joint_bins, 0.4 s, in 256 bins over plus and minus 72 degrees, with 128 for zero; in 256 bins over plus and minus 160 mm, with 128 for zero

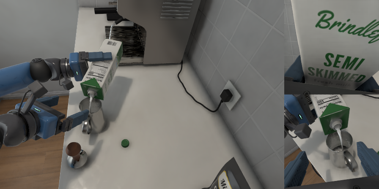R joints -34 5 106 -11 -54 -168, 563 72 154, 77 34 -54, 40 -92 0, 94. L joints 6 22 60 104 -37 -23, 754 155 167, 87 -49 4, 10 9 -99, 71. Torso joints 818. Camera 486 -270 565, 50 46 -73, 75 -65 10

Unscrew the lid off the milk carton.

128 128 128 128 128 128 255 128 128 128 128 128 128 181 128
